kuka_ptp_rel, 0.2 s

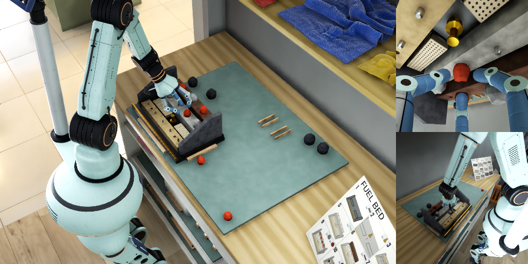R joints -36 23 131 -64 38 79, 374 125 113, 35 -37 -86, 92 30 24, 37, tips 0 -27 146, 23 13 146, -23 13 146. Torso joints 309. Base. Camera -273 -1142 1436, 34 61 -72, 85 -53 -5

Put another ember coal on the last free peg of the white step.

PTP_REL {A1 -0.02, A2 -0.23, A3 0.14, A4 0.11, A5 0.05, A6 -0.12}
GRIP(40.5)
SET_thumb({thumb_x 0.0, thumb_y -3.4, thumb_z 0.0})
SET_index({index_x 3.2, index_y 1.7, index_z 0.0})
SET_middle({middle_x -3.5, middle_y 2.7, middle_z 0.1})
